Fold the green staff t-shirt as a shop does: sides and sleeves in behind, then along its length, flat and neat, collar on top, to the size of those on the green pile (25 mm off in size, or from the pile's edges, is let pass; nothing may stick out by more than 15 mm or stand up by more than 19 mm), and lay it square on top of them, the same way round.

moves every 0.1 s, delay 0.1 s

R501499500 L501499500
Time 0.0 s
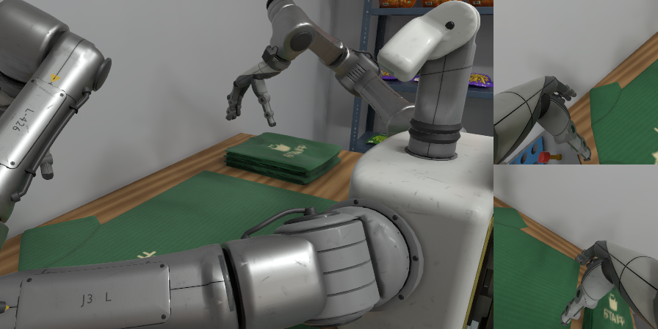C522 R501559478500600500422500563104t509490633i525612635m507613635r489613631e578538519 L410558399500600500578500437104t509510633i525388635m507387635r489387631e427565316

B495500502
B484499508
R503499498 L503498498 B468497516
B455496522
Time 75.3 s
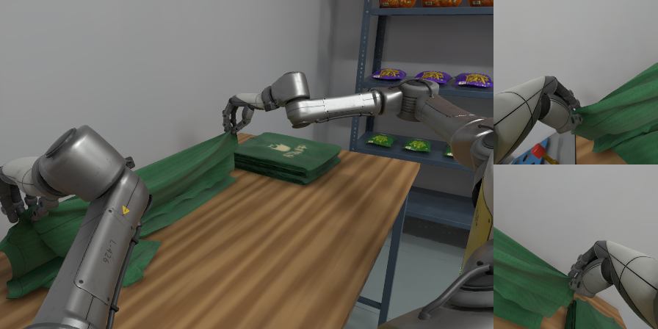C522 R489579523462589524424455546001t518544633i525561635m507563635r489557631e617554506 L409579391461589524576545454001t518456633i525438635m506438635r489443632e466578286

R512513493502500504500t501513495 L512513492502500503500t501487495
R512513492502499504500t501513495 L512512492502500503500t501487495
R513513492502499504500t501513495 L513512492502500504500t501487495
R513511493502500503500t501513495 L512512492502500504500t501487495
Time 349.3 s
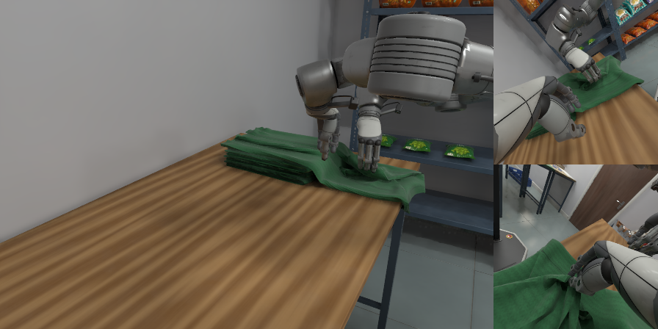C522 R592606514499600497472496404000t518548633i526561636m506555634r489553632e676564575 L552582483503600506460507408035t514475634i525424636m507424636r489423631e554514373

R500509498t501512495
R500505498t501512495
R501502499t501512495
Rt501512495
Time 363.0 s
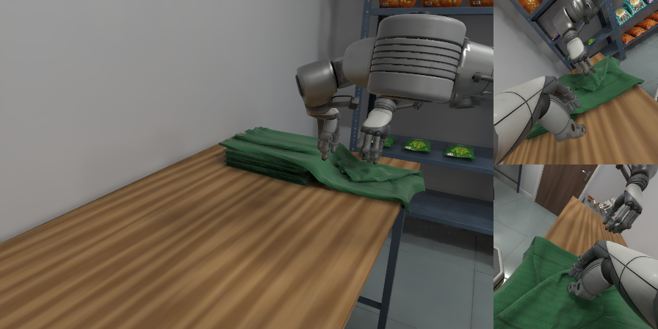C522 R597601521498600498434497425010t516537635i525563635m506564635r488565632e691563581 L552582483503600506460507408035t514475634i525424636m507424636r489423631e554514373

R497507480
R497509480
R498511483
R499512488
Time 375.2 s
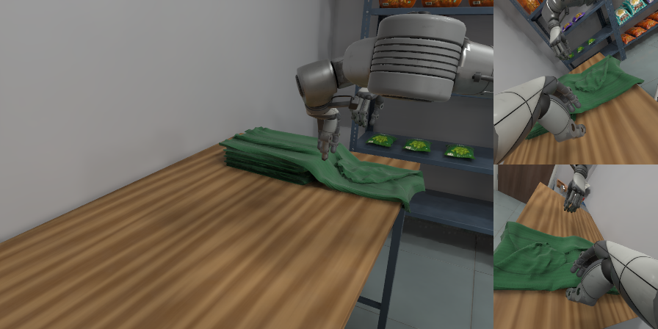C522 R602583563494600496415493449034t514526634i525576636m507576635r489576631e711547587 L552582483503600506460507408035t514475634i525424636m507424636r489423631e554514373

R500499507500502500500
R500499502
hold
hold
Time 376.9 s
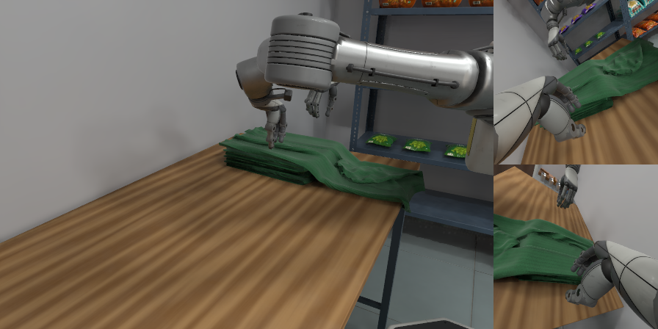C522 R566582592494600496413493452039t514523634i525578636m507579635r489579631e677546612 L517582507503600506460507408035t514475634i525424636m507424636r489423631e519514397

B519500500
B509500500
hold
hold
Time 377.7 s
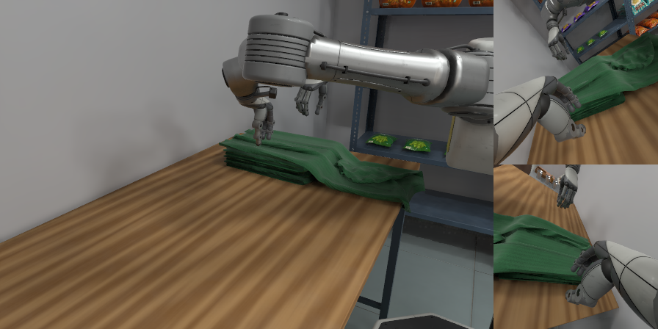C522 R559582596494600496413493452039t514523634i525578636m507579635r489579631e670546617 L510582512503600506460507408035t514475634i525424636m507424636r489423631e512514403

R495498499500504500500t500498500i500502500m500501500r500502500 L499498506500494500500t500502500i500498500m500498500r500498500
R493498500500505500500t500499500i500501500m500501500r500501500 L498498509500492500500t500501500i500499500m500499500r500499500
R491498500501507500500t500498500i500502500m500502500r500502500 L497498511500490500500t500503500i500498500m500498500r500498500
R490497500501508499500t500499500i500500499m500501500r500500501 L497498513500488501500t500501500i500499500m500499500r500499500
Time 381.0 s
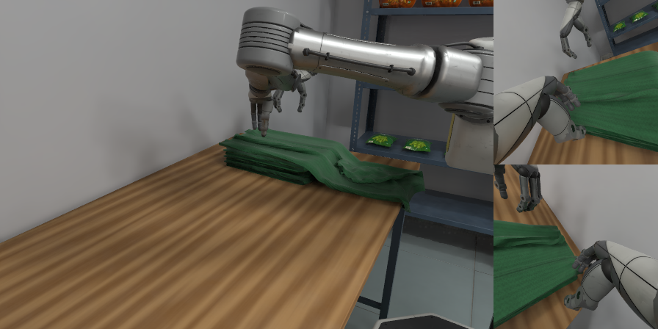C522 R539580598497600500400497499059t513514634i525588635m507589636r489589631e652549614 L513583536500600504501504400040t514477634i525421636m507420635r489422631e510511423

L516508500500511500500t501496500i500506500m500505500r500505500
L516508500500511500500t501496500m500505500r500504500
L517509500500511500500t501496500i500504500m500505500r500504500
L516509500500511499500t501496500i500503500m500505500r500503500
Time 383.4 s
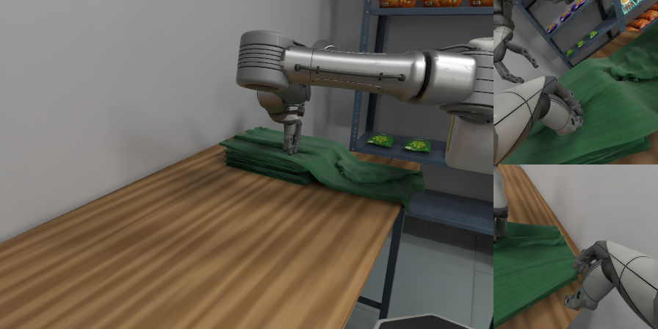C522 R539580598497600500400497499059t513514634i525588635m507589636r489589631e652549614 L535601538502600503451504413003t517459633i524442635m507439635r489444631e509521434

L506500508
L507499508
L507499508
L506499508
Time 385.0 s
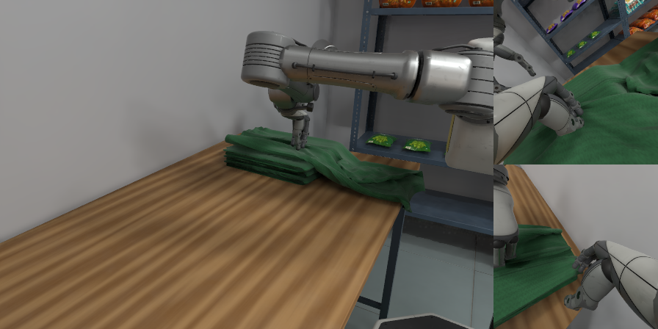C522 R540580598497600500400497499059t513514634i525588635m507589636r489589631e652549614 L544601553502600503451504413005t516462635i524442635m507440635r489445631e511521449

Li501500500
Lt500497499r500501500
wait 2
Lm500500501
L500498499
L499493500
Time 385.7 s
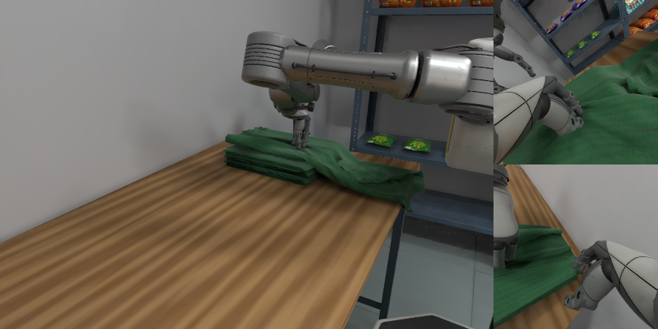C522 R540580598497600500400497499059t513514634i525588635m507589636r489589631e652549614 L544601553502600503451504413004t516462635i525443635m507440635r489446631e511522450

L498488501
L496484502
L494486502t500501501i500496501m500498500r500494500
L491491502t500502501i500494501m500496500
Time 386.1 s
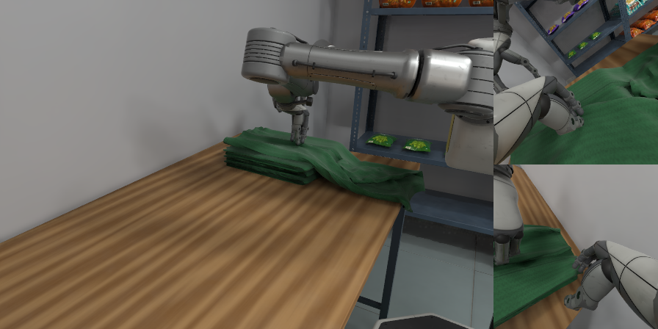C522 R540580598497600500400497499059t513514634i525588635m507589636r489589631e652549614 L543596554502600503451504413003t517460634i525442635m507440636r489446631e511520449

L488496501t500502500i500495500r500494499
L484499499r500494500
L482499496
L479498493
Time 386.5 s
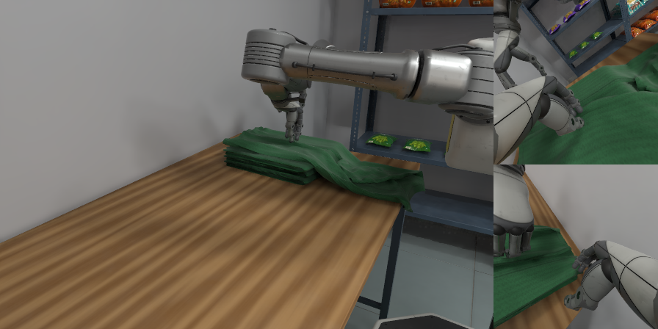C522 R540580598497600500400497499059t513514634i525588635m507589636r489589631e652549614 L537595555502600503451504413009t516462634i525437635m507436636r489437631e511520449

L476499491
L473499489e498504492
L474499488e498503492
L474498488e498505490
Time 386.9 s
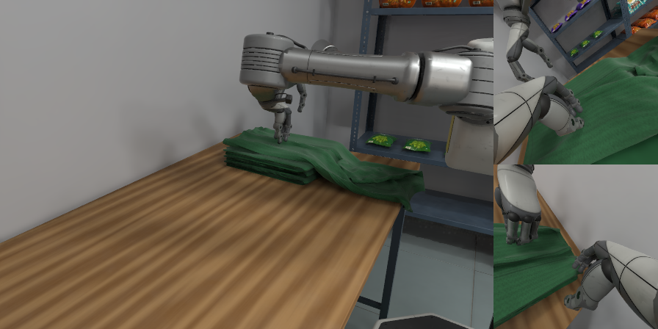C522 R539580598497600500400497499059t513514634i525588635m507589636r489589631e652549614 L526595551502600503451504413010t516462634i525437635m507436636r489435631e510522445

L478499489e498508492
L484500491
L490499494
L496499497
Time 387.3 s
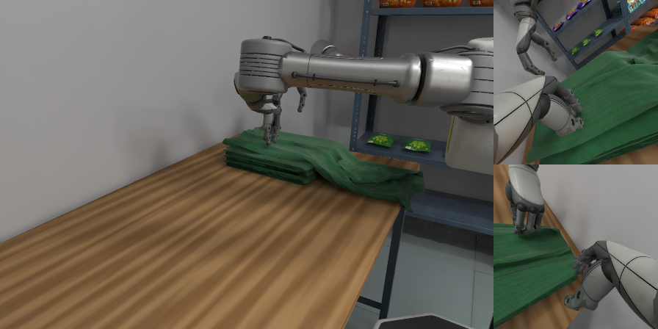C522 R539580598497600500400497499059t513514634i525588635m507589636r489589631e652549614 L518594548502600503451504413010t516462634i525437635m507436636r489435631e509523441

hold
hold
L505499498
L509499496
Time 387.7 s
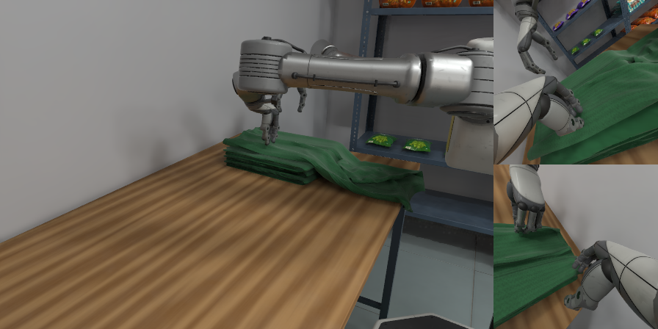C522 R540580598497600500400497499059t513514634i525588635m507589636r489589631e652549614 L517594547502600503451504413010t516462634i525437635m507436636r489435631e509524440

L515499494
L519499493
L522500492
L522500492
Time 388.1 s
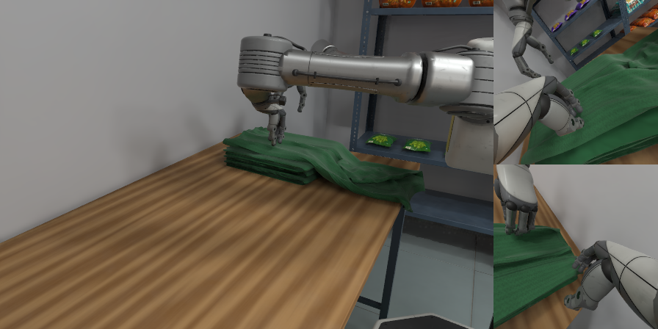C522 R540580598497600500400497499059t513514634i525588635m507589636r489589631e652549614 L524595545502600503451504413010t516462634i525437635m507436636r489435631e509522438

L521500493e501492500
L520501494e501493502
L518502495e500499500
L515503495e500501502
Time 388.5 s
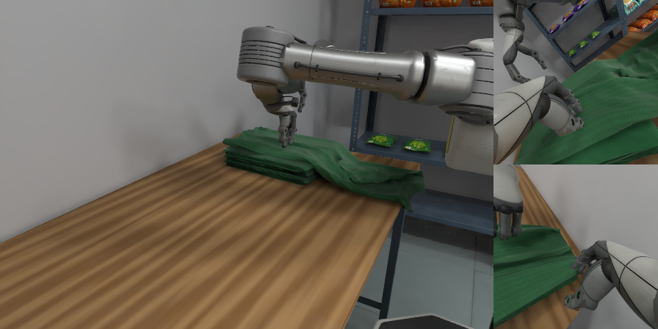C522 R540580598497600500400497499059t513514634i525588635m507589636r489589631e652549614 L532595543502600503451504413010t516462634i525437635m507436636r489435631e509519437

L512508496e500504504
L510512497e500507505
L507512498e499510502
L505509498e499509502
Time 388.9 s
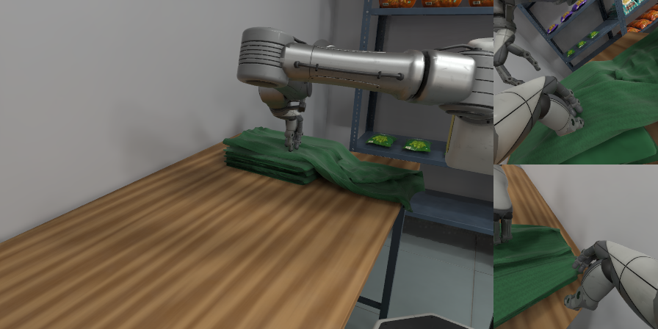C522 R539580598497600500400497499059t513514634i525588635m507589636r489589631e652549614 L537599542502600503451504413010t516462634i525437635m507436636r489435631e509519437

L503504499e500505504
hold
hold
hold
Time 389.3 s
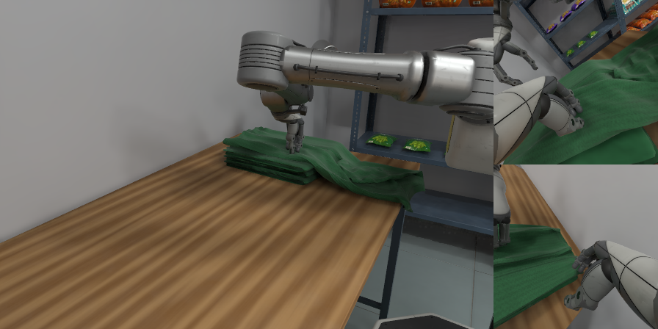C522 R540580598497600500400497499059t513514634i525588635m507589636r489589631e652549614 L537601542502600503451504413010t516463634i525437635m507436635r489435631e509521438

L500500497
L499500496
L499500495
L498500494
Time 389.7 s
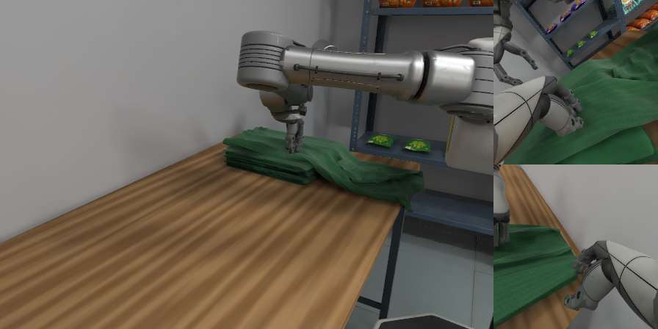C522 R540580598497600500400497499059t513514634i525588635m507589636r489589631e652549614 L537601541502600503451504413009t517462634i525437635m507436635r489435631e509521437

L497500493
L497500492t500502501m500501500
L496501492
L496501492i499500501
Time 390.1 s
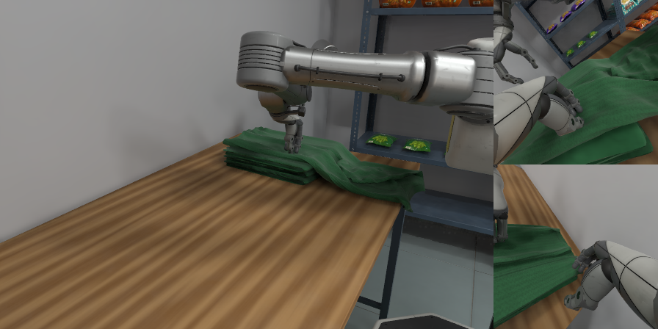C522 R540580598497600500400497499059t513514634i525588635m507589636r489589631e652549614 L536601539502600503451504413009t517461634i525436635m507436636r489435631e509521435

L496501492
L496501492t499504500m499500499
L496501491
L496501491i500502499
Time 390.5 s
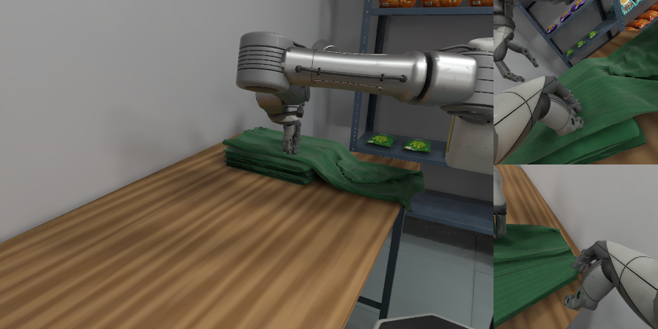C522 R540580598497600500400497499059t513514634i525588635m507589636r489589631e652549614 L534601536502600503451504413010t517462634i524434637m506436635r489435631e508521432

L496501491i500503498
L496501492t499503501m501500501
L496501492i500503499
L497501493
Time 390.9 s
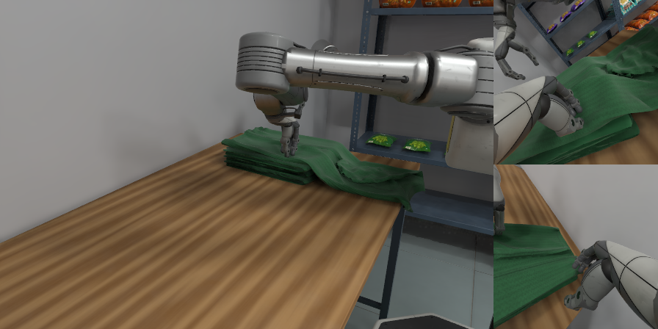C522 R540580598497600500400497499059t513514634i525588635m507589636r489589631e652549614 L532601533502600503451504413010t516462634i524437635m506436635r489435631e508521429

L498501494
L499501496
hold
L500501498
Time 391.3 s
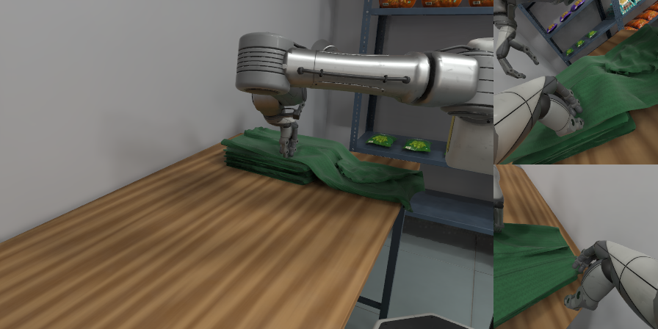C522 R540580598497600500400497499059t513514634i525588635m507589636r489589631e652549614 L531601531502600503451504413010t516463634i525437635m507436636r489435631e508521427

Li501500500
Lt500502501m500501499
Lm500502499
Li500499500
Lm499501500
Li499499500
hold
Lt500502500
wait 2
R499499500500501500500t500499500 L500496500500499500500t499503500i500498500m501499500
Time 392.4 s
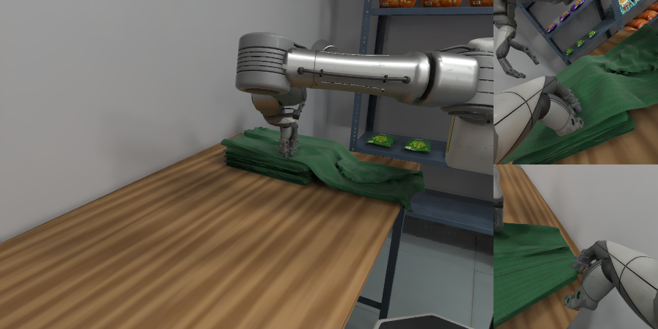C522 R540580598497600500400497499059t513514634i525588635m507589636r489589631e652549614 L531601531502600503451504413009t516462634i525436635m506437635r489435631e508521427

R497499500500502499500t500498500i500501500m500501500r500501500 L500490500500497500500t499505500i500497500m501497500r500498500
R495499500500503499500 L499482501500496500500t499505500i500497501m501496500e501488499
R494499501500504499500i500501500r500501500 L498478501500494500500t500501500m500497500r500498500e502485500
R493499502500505498500i500501500m500501500r500501500 L495480503500492501500t500501500i500497500m500496500r500496500
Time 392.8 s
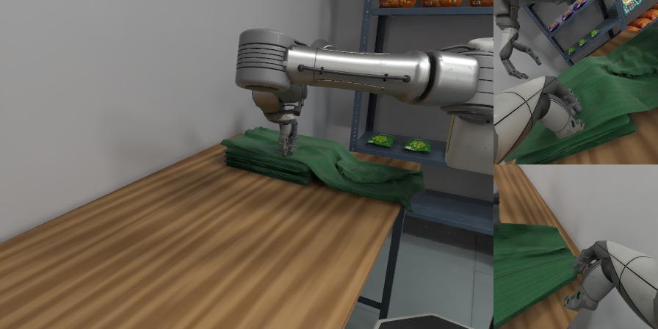C522 R538580599498600500400498502061t512512634i525589635m507590635r489590631e650549614 L531598531502600503454504411017t516467634i525434635m507434635r489434631e508519426

R492499502500505498500t500498500i500502500m500502500r500502500 L493485504500490501500m500498500r500497500
R491498502500505498500 L491488506499489500500t499504500i500496500m500496501r500495500
R491500502500505498500 L489489508499488500500t500501500i500499500m500499500r500499500
R491500501500504497500t500499500i500501500m500501500r500501500 L486489510499487501500t499504500i500496500m500496500r500496500
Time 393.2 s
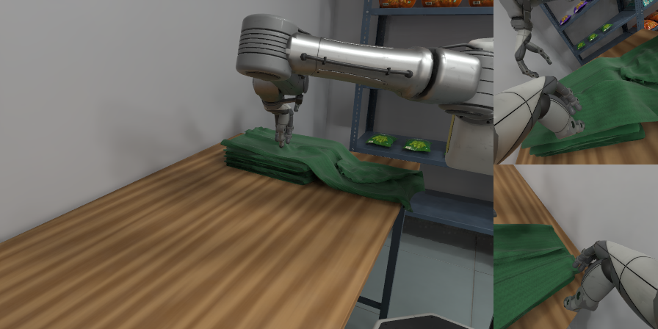C522 R535580600501600499400501509064t512511634i525591635m507591635r489592631e645548613 L527591533501600502467503406021t515468634i525430635m507431635r489430631e509514426

R492499502500504497500t500498500i500502500m500502500r500502500 L485490511498486501500t500501500i500499500m500499500r500499500
R492499502500504498500 L483491512498485501500t499504500i500496500m500496500r500496500
R492500502500504498500i500502500r500502500 L482492512497485501500t500501500i500499500m500499500r500499500
R492500502500505497500t500499500m500501500 L481493512497484501500t499504500i500496500m500496500r500496500e502494517
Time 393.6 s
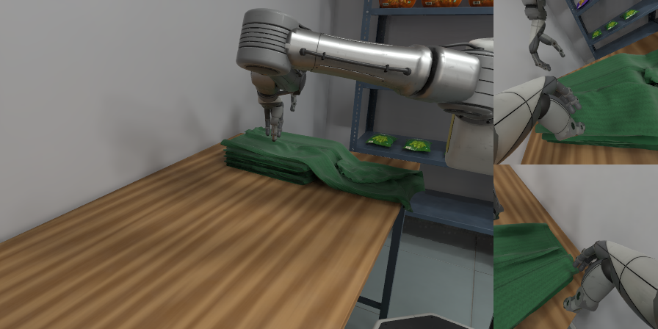C522 R531580601505600499401505515067t512509634i525593635m507593635r489593631e640547611 L521587538501600500486500401027t515471634i525428635m507428635r489427631e510512429

R492500501500505497500t500498500i500502500m500502500r500502500 L481494513497484501500t500501500i500499500m500499500r500499500
R492500502500504497500r500501500 L481494514497484501500t499504500i500496500m500496500r500496500
R492500502500504497500t500498500i500502500m500502500r500502500 L481496514497485500500t500501500i500499500m500499500r500499500
R492500502500504497500r500501500 L481496513497485500500t499504500i500496500m500496500r500496500
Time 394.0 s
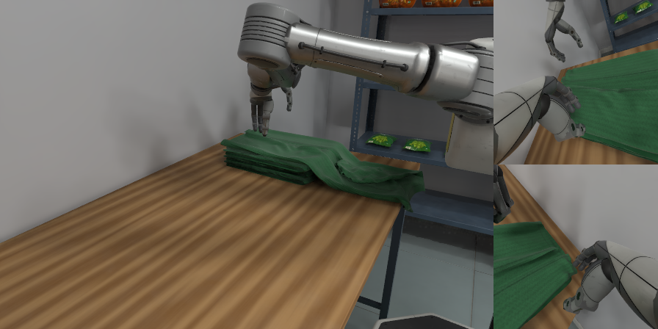C522 R527581602509600498403509521071t512508634i525595635m507595635r489595631e634546609 L512585544501600495509494401033t515474634i525424635m507424635r489424631e511509435

R492500502500505497500t500498500i500502500m500502500r500502500 L482497512497485500500t500501500i500499500m500499500r500499500
R491500502499505497500 L484498512497485500500t499504500i500496500m500496500r500496500
R491500502499505497500t500498500i500502500m500502500r500502500 L485499511497485500500t500501500i500499500m500499500r500499500
R491501502500505498500 L485500511497486500500t499504500i500496500m500496500r500496500
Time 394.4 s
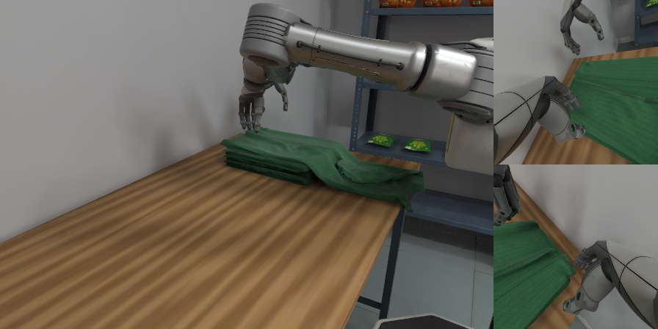C522 R524581603514599496405514528075t511506634i525597635m507597635r489597631e628545607 L505584549504599490530489405039t514477634i525421636m507421635r489420631e512509443

R491502502500505498500t500498500i500502500m500502500r500502500 L485500511497486499500t500501500i500499500m500499500r500499500
R491503502499505497500 L485500511497486499500t499504500i500496500m500496500r500497500
R490503502499505497500t500498500r500502500 L486500511497486499500t500501500i500499500m499500500r500499500e507501525
R490503503499505497500i500501500r500501500 L486501511497486499500t499504500i500497500m500497500r500496500
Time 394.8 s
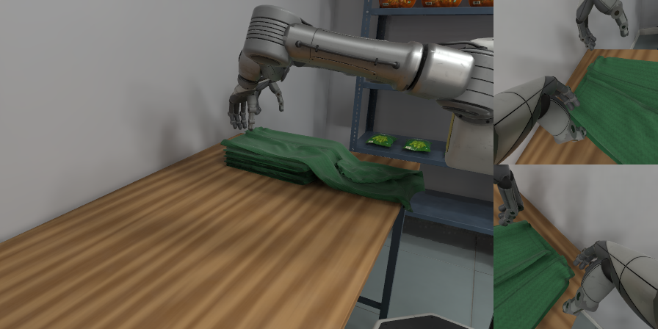C522 R520583605518598493408519534078t511504634i525599636m507599635r489599631e622544603 L498584554509599487549484414046t514480634i525418636m507418635r489418631e513510451

R491504502499505497500t500498500i500502500m500502500r500502500 L486502511497486498500t500501500i500499500m500499500r500499500
R491505502499505497500r500501500 L486503511497485498500t499504500i500496500m500496500r500496500
R490506502499505497500t500498500i500502500m500502500r500502500 L486504511497485498500t500501500i500499500m500499500r500499500
R490506502499506497500 L486504511497486497500t499504500i500497500m500497500r500497500
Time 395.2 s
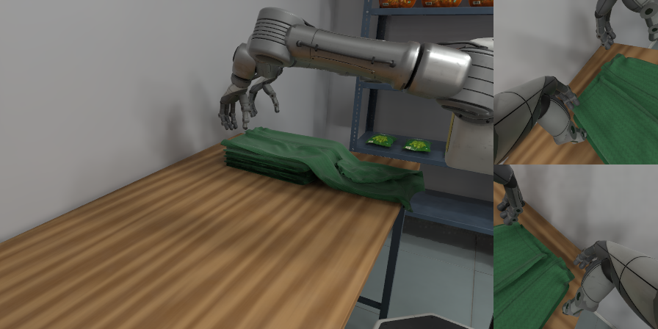C522 R516585606522597489412524540082t511502634i525600636m507600635r488601631e616543599 L492585559515598484565478427051t513483634i525415636m507415635r489415631e517511461

R491505503499506497500t500498500m499502500r500502500 L487505511497486497500t500501500i500499500m500499500r500499500
R491505502499505497500i500501500 L489504509497487498500t499504500i500496500m500496500r500496500
R493504501500504498500m500501500 L490504508498489498500t500501500i500499500m500499500r500499500
R495502500500503499500 L492503506498492499500t499504500i500496500m500496500r500496500
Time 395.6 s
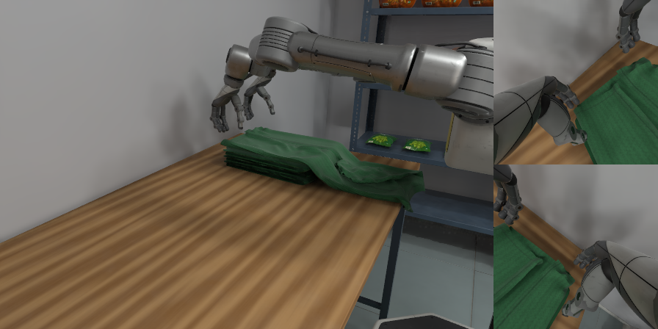C522 R511588607526595485417530547086t510500634i525602636m506602635r488603631e608542594 L486588564523596484577472443057t513486634i525412636m507412635r489412631e521515472

R497502500500502499500 L496502504499495499500t499506500i500494500m500494500r500494500
R499501500 L499501501500497500500t499509500i500491500m500490500r500491500
Lt498510499i500490500m500489500r500490500
Lt499508499i500492500r500492500
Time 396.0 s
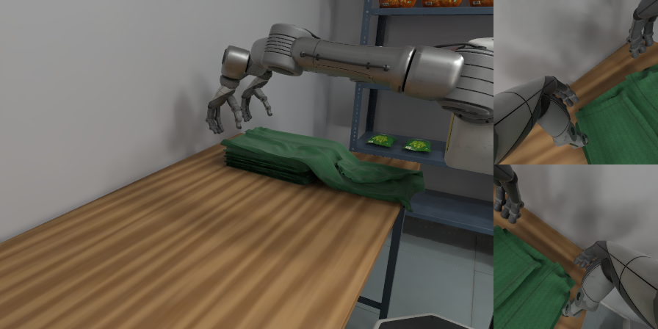C522 R509589608527595484419531549086t510500634i525602636m507602635r488603631e605542591 L484589566527595484581469451071t511492635i525405636m507405636r488405632e524518478

hold
hold
hold
L501498498
L502498497
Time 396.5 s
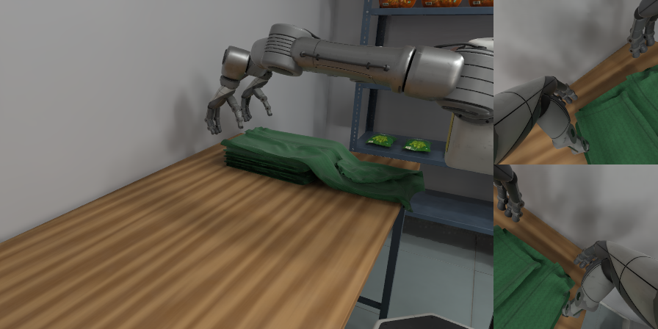C522 R509589608527595484419531549086t510500634i525602636m507602635r488603631e605542591 L484589566526595484581469451086t510500634i525397636m507398635r488397632e524518477

hold
L501499498
hold
hold
R501500499 L501501499499500499500
